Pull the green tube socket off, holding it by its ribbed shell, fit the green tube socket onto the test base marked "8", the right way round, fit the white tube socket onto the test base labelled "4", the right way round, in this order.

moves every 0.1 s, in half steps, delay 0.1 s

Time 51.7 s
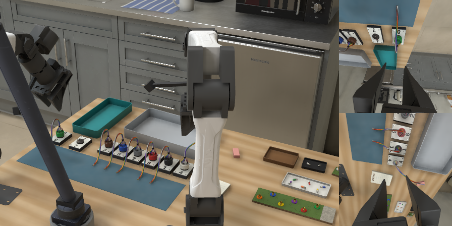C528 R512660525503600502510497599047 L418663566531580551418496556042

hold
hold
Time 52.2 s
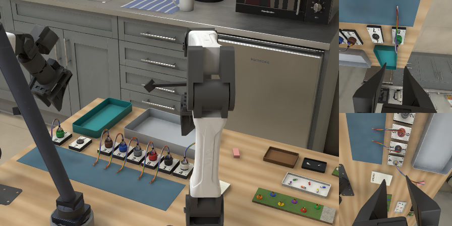C528 R512660525503600502510497599047 L418663566531580551418496556042

done
